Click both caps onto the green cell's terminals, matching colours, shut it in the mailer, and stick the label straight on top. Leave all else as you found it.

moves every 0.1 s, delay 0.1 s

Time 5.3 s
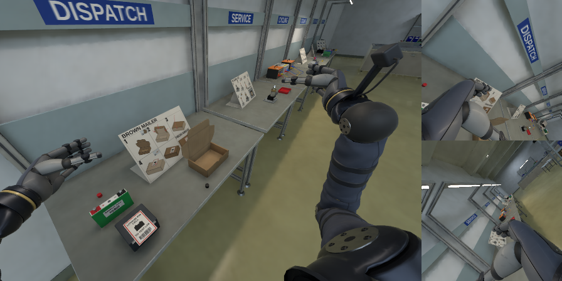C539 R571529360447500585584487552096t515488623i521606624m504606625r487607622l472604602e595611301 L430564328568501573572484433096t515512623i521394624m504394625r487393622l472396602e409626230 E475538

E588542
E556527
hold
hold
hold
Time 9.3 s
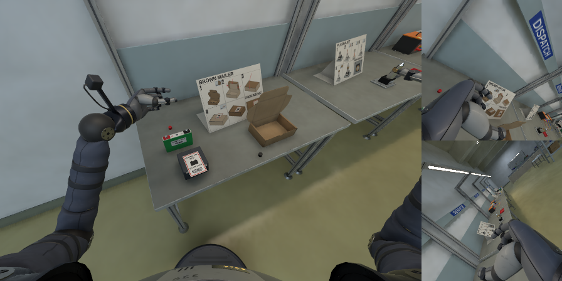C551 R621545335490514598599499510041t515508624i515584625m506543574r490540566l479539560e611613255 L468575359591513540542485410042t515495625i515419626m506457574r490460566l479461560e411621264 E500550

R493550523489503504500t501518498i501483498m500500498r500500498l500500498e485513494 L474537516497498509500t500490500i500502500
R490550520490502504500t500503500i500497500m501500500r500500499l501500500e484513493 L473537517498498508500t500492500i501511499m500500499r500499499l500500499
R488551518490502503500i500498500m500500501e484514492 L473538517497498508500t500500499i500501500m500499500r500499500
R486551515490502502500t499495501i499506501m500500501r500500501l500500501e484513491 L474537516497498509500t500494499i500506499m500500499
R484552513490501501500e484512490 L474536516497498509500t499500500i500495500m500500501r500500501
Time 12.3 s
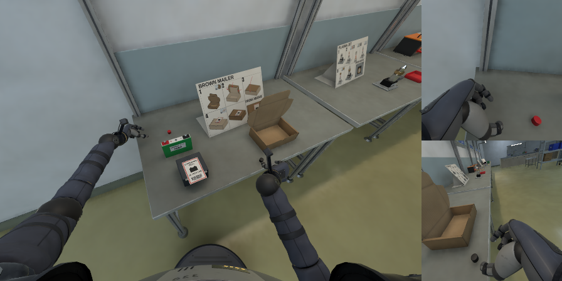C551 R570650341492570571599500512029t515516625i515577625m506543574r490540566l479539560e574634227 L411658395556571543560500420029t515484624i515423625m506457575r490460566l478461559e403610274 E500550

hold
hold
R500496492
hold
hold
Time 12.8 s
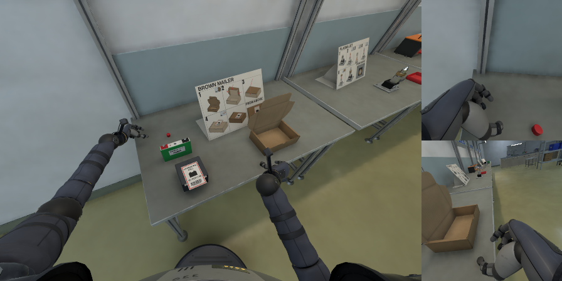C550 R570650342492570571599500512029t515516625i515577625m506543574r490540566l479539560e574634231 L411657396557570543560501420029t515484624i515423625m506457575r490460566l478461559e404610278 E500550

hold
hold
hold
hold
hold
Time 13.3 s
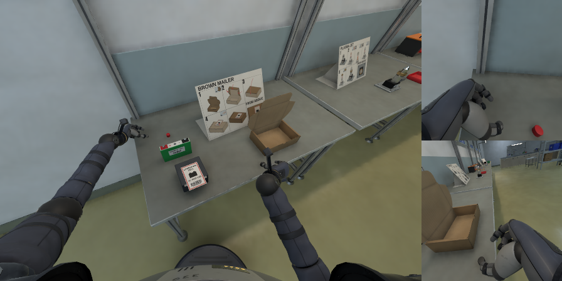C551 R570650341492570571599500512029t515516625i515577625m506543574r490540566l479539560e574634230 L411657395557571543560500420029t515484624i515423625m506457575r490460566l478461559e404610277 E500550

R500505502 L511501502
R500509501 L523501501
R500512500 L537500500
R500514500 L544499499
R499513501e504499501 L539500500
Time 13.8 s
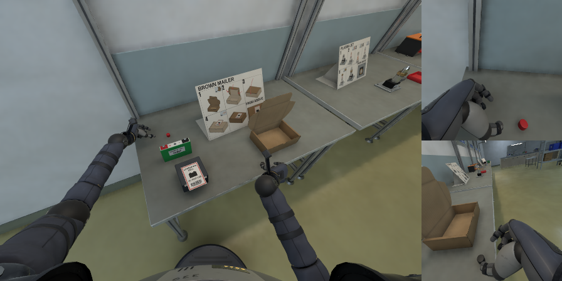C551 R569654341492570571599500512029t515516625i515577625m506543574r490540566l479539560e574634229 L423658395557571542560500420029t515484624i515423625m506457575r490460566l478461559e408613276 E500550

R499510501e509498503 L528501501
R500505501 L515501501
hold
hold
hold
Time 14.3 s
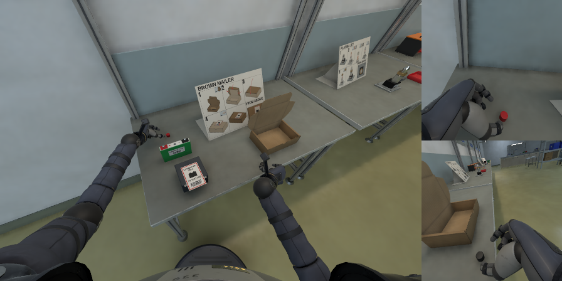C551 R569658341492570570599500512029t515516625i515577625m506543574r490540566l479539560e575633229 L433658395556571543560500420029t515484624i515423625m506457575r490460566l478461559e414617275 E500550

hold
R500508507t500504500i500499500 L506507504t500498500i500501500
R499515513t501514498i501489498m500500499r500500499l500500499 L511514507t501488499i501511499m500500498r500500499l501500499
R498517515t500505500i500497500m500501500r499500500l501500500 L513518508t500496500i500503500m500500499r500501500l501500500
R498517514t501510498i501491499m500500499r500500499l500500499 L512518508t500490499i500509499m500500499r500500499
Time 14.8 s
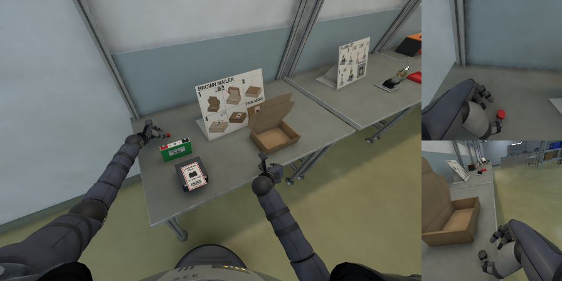C551 R569662345492570570599500511018t515524624i516571625m506543574r490540566l478539559e574634232 L436662398557571543560500420020t516478624i516429625m506457574r490460566l479461559e417617277 E500550

R499514512t501520494i502480495m500500497r500500497l500500498e501500513 L510515506t499502501i499498501m500500501r500500501l500500501
R499511508t499496500i499501500m500500501r500500501l500500501e506499511 L507511504
R500506504 L503505502
Rt499486503i499512502m500500502r500500502 Lt500502500i500499500
Ri499505501
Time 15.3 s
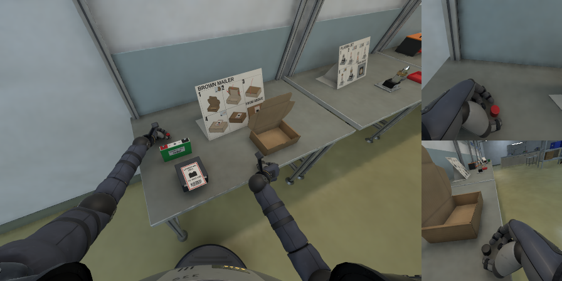C551 R568668350492570571599500512017t515525623i515570625m506544574r490540566l479539560e574634237 L440668400557571543560500420021t515477624i515428626m506457574r490460567l479461560e422616282 E500550

Lt500502500
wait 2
R501500502t499499500 L501501501
R501500504
R501500504t499500500 Lt499501500
Ri500499500 L500501501
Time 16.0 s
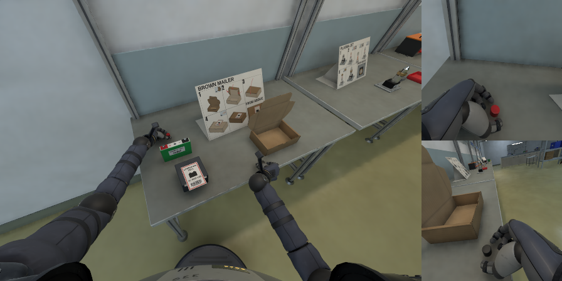C551 R569668351492570570599500512024t515519625i515573625m506544574r490540566l479539560e574634238 L440668400557571543560500420022t516479624i515428626m506457574r490460567l479461560e423616282 E500550

Rt499501500
Lt498501500
Rt499505500i500495500 Lt499496500i500505500
Rt500506500i500494500 Lt499495500i499506500
Rt500506500i500494500 Li499506500
Rt500506500i500494500 Lt499495500i500507500
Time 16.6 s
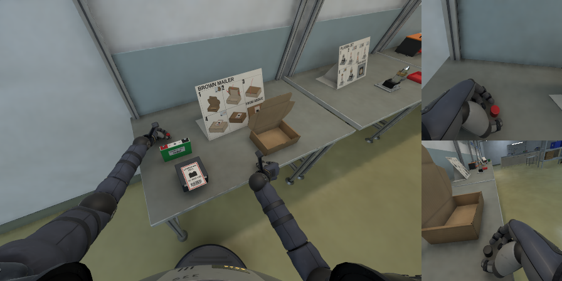C551 R569668351492570570599500512018t515523625i515569626m506543574r490540566l479539560e574634239 L440668400557571543560500420019t516477624i515431626m506457574r490460567l479461560e423616282 E500550

Rt500506500i501494500 Lt500496500i501508499
Rt500506500i501494500 Lt500496500i501508499
Rt500506500i501494500 Lt499495500i500507500
Rt499502499i500498499 Lt499495500i500503500
Rt500507497i501493497m500500499r500500499l500500499 Lt499495498i500504498m500500499r500500499l500500499
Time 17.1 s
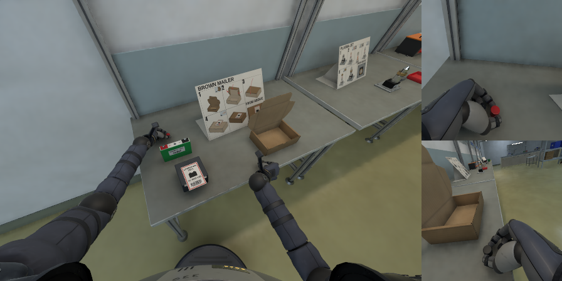C551 R569668351492570570599500512008t516530625i516562626m506543574r490540566l479539560e574634239 L440668400557571543560500420009t516472625i516440626m506457574r490460567l479461560e423616282 E500550

Rt501513496i502488496m500500497r500500497l501500497 Lt500490497i502509496m500500497r500500497l500500498
R500498501t501516495i502486495 L500500500t500485495i502513495l501500497
R500489500t501510497i501490497m500500497r500500497l501501497 L500495500m500500497r500500497l501499497
R498479501500499500500t500506498i500494498m500500497r500500497l501500497 L500488501t500488497i502511497m500500497r500500497
R487473503500494500500t501506499m500500497r500500497 L500481500t500493498i501507498m500500497r500500497l501499498
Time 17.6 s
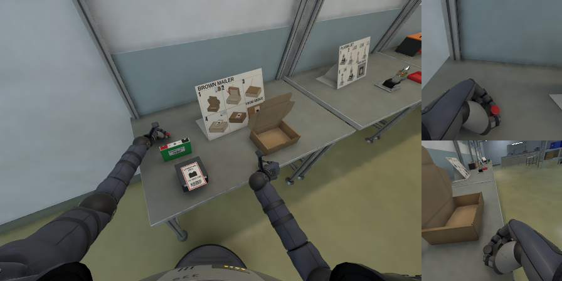C551 R569666351492571570599500511006t515531624i516561625m506544571r490540563l479540557e574633238 L440667400557571542560500420007t515470624i516441625m506456571r490460563l479461557e422616282 E500550

R474471506500488500500m500500497r500500497l500500498e506498507 L499478497t501495499i501506498m500500497r500500497l500500498
R460475508500482500500m500500497r500501498l500501498e508498510 L497475491t501494499m500500497r500500497l500500498
R452481511500478500500e506498513 L494473485500499500500m500500497r500499498l500499498
R448483512500476500500t501508498i501493498m500501498r500501499l500501499e505497516 L494474479t501492498
R447482512500475500500t501510497i501491497m500501498r500501498l500501498e504496520 L496475474t501491498i501508498m500499498r500499498l500499499
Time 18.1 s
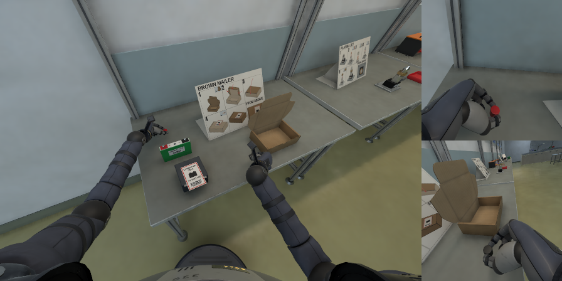C551 R552652355474571566593500536007t515531625i515561625m507544567r490540559l479540553e577633243 L439655397556571543561500420008t515471624i516441625m506456567r490460559l479460553e418619276 E500550

R448482512500475500500t501511497i501490497m500501497e503495523 L499476471501500499500t501490497i501509497m500499498l500499498
R448483512500476500500t501512496i502488496r499501498e502494527 L501477470t501489497i502511496m500499498r500499498
R448483512500476501500t501513496i502487496e501492531 L504479469500500500500t501487497i502513496m500500498
R448483513500475501500t501514496i502486496r499501499e500490534 L506480469t501486496i502514495r499499499
R447483514500475500500r500501499e497487537 L509481469r499499499
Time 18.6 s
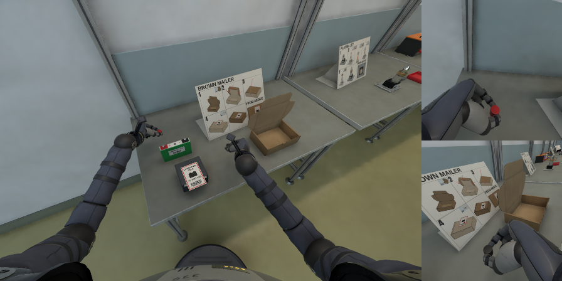C551 R522643361448571548568500574006t515531624i515561625m507545563r490542557l479541552e577630257 L438642381556570544562501421008t516470624i516441625m506455564r490458557l478458551e412623262 E500550

R447482514500476500500t502513496l500500499e494485539 L510481469
R447482513500476501500i502486495r500501499e492482540 L511482469499502500500r500499499
R446482513500475501500 L511485471
R447483514500476500500 L512494477
R451484513500478500500 L512504485
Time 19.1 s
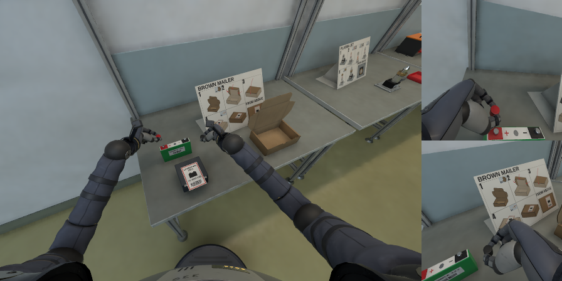C551 R492634367432571520527500596006t516531624i515561625m507545563r490543556l478541551e573621278 L443632364556571543561501421007t516470624i516441625m507455563r490457556l478458551e408625250 E500550

R461487510500482500500 L509509494t501489497i502511496
R472490508500487501500 L506511500t501493499i501507498e501501498
R485494504 L503507501500501500500t501494499i501506498m500500501r500500501e499500500
R496498501500498500500 Ll500500501e499500500
Rt501512497i502488496 Li501506498m500500502
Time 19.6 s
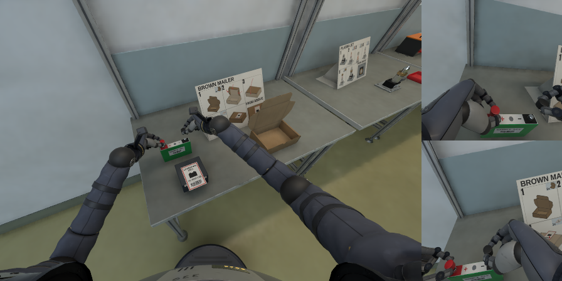C551 R473628371429571500499500600006t516531624i515560625m507545563r490543556l478541551e565611292 L447635360556571543560500420008t516471625i516441625m507455563r490457556l478458551e410626246 E500550

Rt501507498i501493498 Lr500500501l501501501
Rt501506499i501494498r500500501l500500501 L500500500
Rm500500501 L500503500
L499505499
Rm500499502r500500501l501500501 L499506499
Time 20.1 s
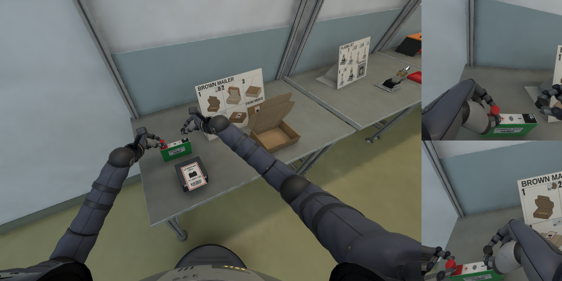C551 R473628371429571499498500600007t516531625i516561625m507545563r490543557l478541551e565611292 L447636360556571542560500420008t516471625i516441625m507455565r490457558l479459552e410626246 E500550

L499508500
L500509500
L501509500
L501509499
L500508499
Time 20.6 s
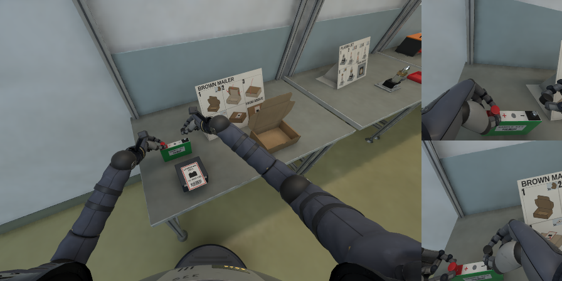C551 R473628371429571499499500600007t516531625i516561625m507544565r490543558l478541552e565611292 L447640360556571542560500420008t516471625i516441625m507455565r490457558l479459552e411627245 E500550

hold
L500502500
Lt500493498i501508498
L500501500i501507498
Lt500494498i501506498
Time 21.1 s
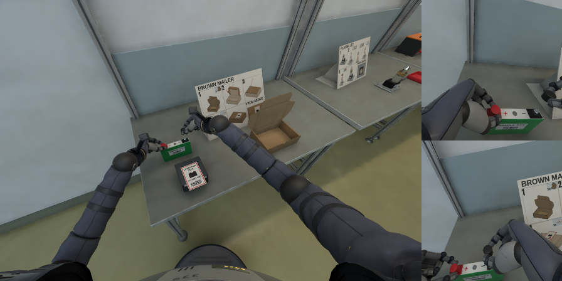C551 R473628371429571499498500600007t516531625i516561625m507544565r490543558l478541552e565611293 L447642360556571543560500420008t516471624i516441625m507455565r490457558l479459552e411627244 E500550

Lt500498500i500502500
Lt500501500i500499500
Lt500502500i500498500
Lt500503500i500497500
Lt500504500i500496500
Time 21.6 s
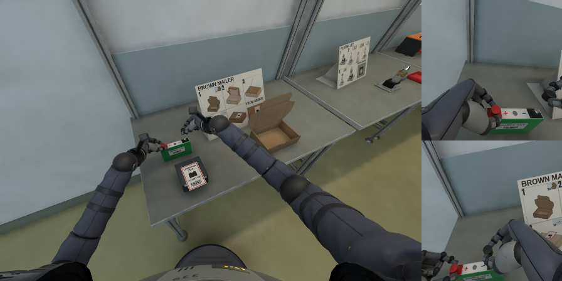C551 R473628371429571499498500600007t516531625i516561625m507544565r490543558l478541552e565611292 L447642360556571542560500420011t517473624i516439625m507455565r490457558l479459552e411627244 E500550

Lt499506500i499490500m500502503r500502503l500501503
Lm500501504r500502504l500501504
Lt499502500m500500503r500500504l500501503
Lm500500506r500500504l500500502
L501498500l500500502
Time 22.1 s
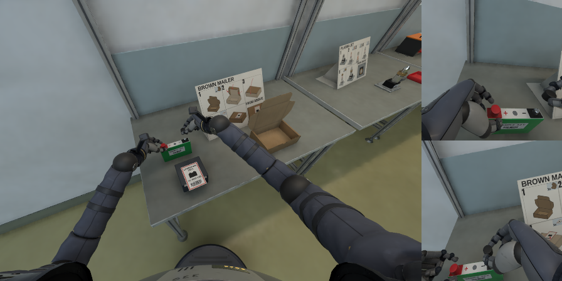C551 R473628371429571499498500600007t516531625i516561625m507544565r490543558l478541552e565611292 L447642360556571542560500420021t516478624i515429626m507456569r490459562l478460556e411627244 E500550

L502491499
L503484497r500500502l500500502
L507485491m500500501
L511491486r500501501
L509501489r500501501
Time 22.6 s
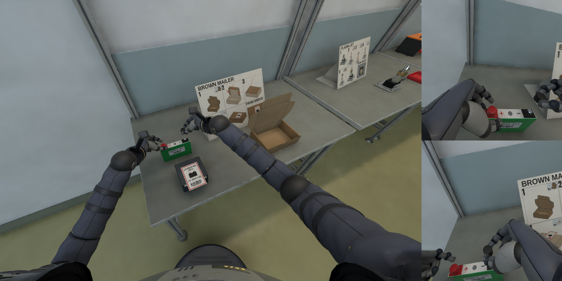C551 R473628371429571499498500600007t516531625i516561625m507544565r490543558l478541552e565611292 L449637357556571542560500420021t515478624i515428626m507457574r490459565l478460559e411627244 E500550

L505508495l501501501
L502510499
L501511499
L501511500
hold
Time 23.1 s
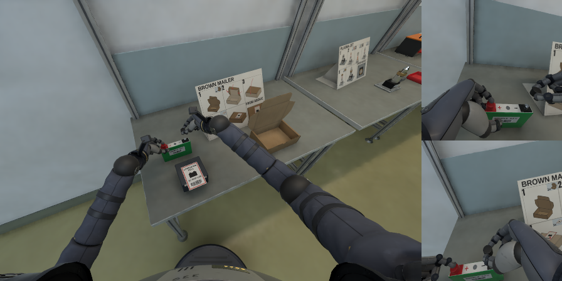C551 R473627371429571499498500600007t516531625i516561625m507544565r490543558l478541552e565611293 L451638356556570544560502420021t515478624i516428625m507457574r490460566l479461560e413628241 E500550

R500501502
Li498499500
L501508500
R503502501 L501501499i497499500e496498502
R505504501 L499493499e493496504
R505508501 L493483496e487494502
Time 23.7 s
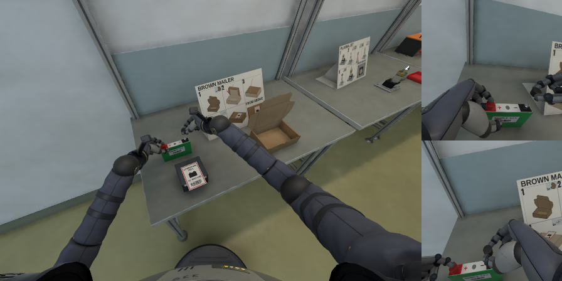C551 R474628371429571499499500600007t516531625i516561625m507544565r490543558l478541552e566611292 L451638355556571543560501420021t515478624i515428625m507457574r490460566l479461560e413628241 E500550

R502511500 L487475494500503499500e479490501
R499512499 L488478503501510498500i501500500
R496511499 L492484515501516497500
R496510500 L494490518501515497500
R497508501 L497494515501511497500
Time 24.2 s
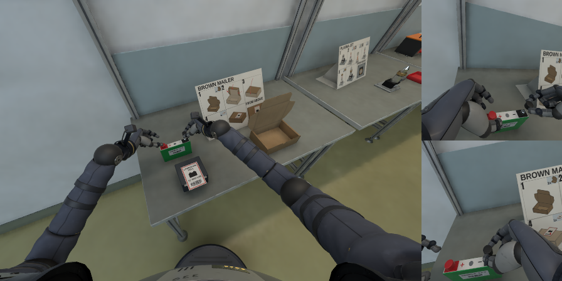C551 R474634371429571499498500600007t516531625i516561625m507544565r490543558l478541552e566612291 L446627357564569534546500411021t515478624i515428625m507457574r490460566l479461560e401621246 E500550

L500497508501506498500
R500500499
L500499499
hold
R500501500
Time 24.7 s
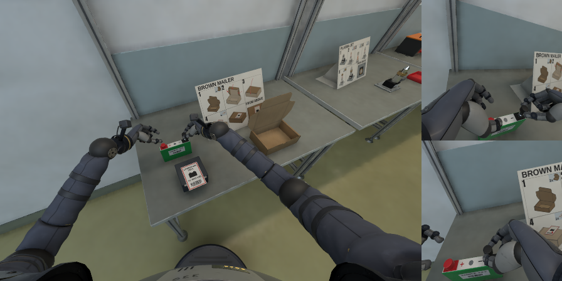C551 R473635371429571499498500600007t516531625i516561625m507544565r490543558l478541552e565613291 L446626360568567529539500408021t515478624i515428625m507457574r490460566l479461560e396617250 E500550

R501503499
R502505497
R502506497
R501507499
R500509500
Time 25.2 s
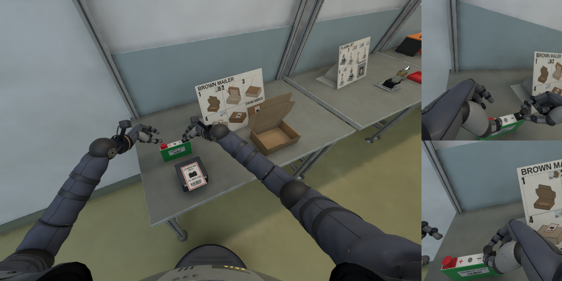C551 R474637370429571499498500600007t516531625i516561625m507544565r490543558l478541552e565613290 L446626360568567529540500408021t515478624i515428625m507457574r490460566l479461560e396617250 E500550

R499510500
R500510500e501500500
R500509499
R501505500
hold
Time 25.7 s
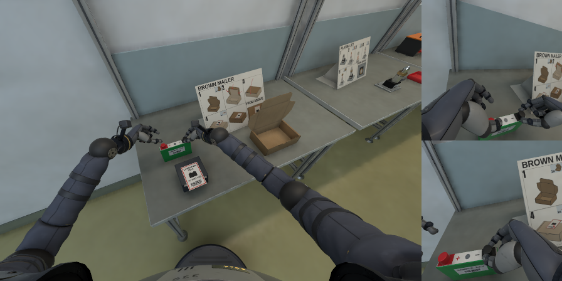C551 R474642370429571499498500600006t516531625i516561625m507544565r490543558l478541552e565614289 L446626360568567529540500408021t515478624i515428625m507457574r490460566l479461560e396617250 E500550

Rt499507498i501492498
Rt499509497i501490497m500501499r500500499
Rt499507498i501492498
Rt500502499i501497499m500500499
Rt500499500i500501500m500499501r500500501
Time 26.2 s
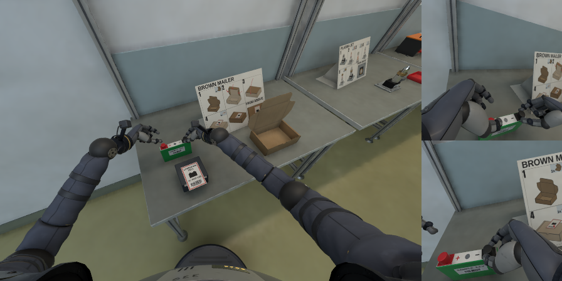C551 R474642370429571499498500600007t516531624i515561625m507545564r490543557l478541552e565614289 L446626360568567529540500408021t515478624i515428625m507457574r490460566l479461560e396617250 E500550

Rt501498500i500502500
Rt500497500i499503500
Rt500495500i500504500
Rt499492500i500508500m500500502r500500502l500498502
Rt499494500i500507500r500500503l500498504
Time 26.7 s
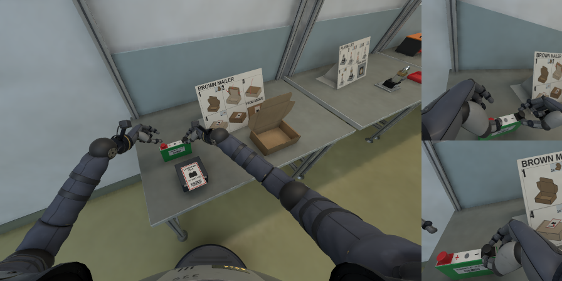C551 R474642370429571499499500600013t516526624i515566625m507544565r490543558l478541552e565614289 L446626360568567529540500408021t515478624i515428625m507457574r490460566l479461560e396617250 E500550

Rm499500506r500498505l500500503
Rm499500506r500499503l500500503
R500498500m500500506r500500502l500500503
R500491499m500500502r500500502l500500502
R500484498m500500502
